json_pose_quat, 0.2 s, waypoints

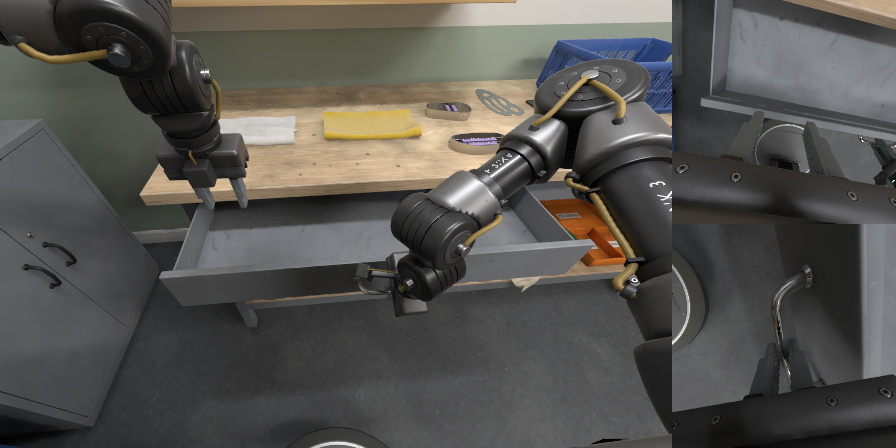R 424 -157 49, 36 6 -93, 93 1 36, 12. L 510 148 263, 14 0 -99, -3 -100 0, 46. Base. Head -6 46. Camera 131 -7 576, 69 -7 -72, -10 -100 0
{"right": {"position": [0.424, -0.157, 0.049], "rotation": [0.112, 0.688, 0.701, 0.151], "gripper": 0.012}, "left": {"position": [0.510, 0.148, 0.263], "rotation": [0.000, 0.997, -0.014, 0.071], "gripper": 0.046}, "base": [0.000, 0.000, 0.000], "head": [-0.099, 0.799]}

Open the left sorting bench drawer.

{"right": {"position": [0.413, -0.158, 0.047], "rotation": [0.098, 0.694, 0.700, 0.133], "gripper": 0.000}, "left": {"position": [0.510, 0.147, 0.264]}, "head": [-0.096, 0.796]}
